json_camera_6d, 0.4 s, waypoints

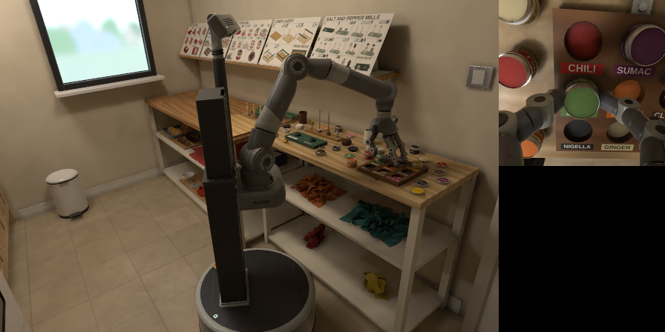R 590 -50 1474, 10 91 41, 56 29 -78, 37, tips 0 -31 175, 30 95 176, 0 29 178, -30 95 176. Base. Camera 675, -8 -90 -42
{"arm": {"position": [0.590, -0.050, 1.474], "rotation": [0.823, -0.307, 0.478, 0.558, 0.285, -0.779], "gripper": 0.037, "thumb": [0.000, -0.031, 0.175], "index": [0.030, 0.095, 0.176], "middle": [0.000, 0.029, 0.178], "ring": [-0.030, 0.095, 0.176]}, "base": [0.000, 0.000, 0.000]}

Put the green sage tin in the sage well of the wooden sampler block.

{"arm": {"position": [0.588, -0.042, 1.476], "rotation": [0.815, -0.371, 0.446, 0.557, 0.286, -0.780], "gripper": 0.022, "thumb": [0.000, -0.012, 0.169], "index": [0.030, 0.095, 0.176], "middle": [0.000, -0.001, 0.166], "ring": [-0.030, 0.095, 0.176]}, "base": [0.000, 0.000, 0.000]}
